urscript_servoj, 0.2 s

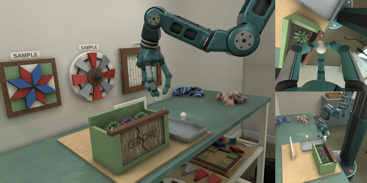R joints -33 19 99 -15 -98 -146, 412 218 213, -27 3 -96, -96 8 27, 23, tips 0 -21 152, 17 10 152, -17 10 152. Torso joints 840. Base. Camera -13 751 361, 68 -70 -21, -72 -69 -7
servoj([-0.5847, 0.3291, 1.7273, -0.2555, -1.7067, -2.5499])
rq_move(215)
set_thumb([0.000, -0.021, 0.152])
set_index([0.017, 0.010, 0.152])
set_middle([-0.017, 0.010, 0.152])
set_torso([0.840])
set_base([0.000, 0.000, 0.0000])

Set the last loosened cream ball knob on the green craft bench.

servoj([-0.4553, 0.2426, 1.8185, -0.2769, -1.7313, -2.5072])
rq_move(240)
set_thumb([0.000, -0.013, 0.149])
set_index([0.004, 0.006, 0.147])
set_middle([-0.007, 0.007, 0.148])
set_base([0.000, 0.000, -0.0002])
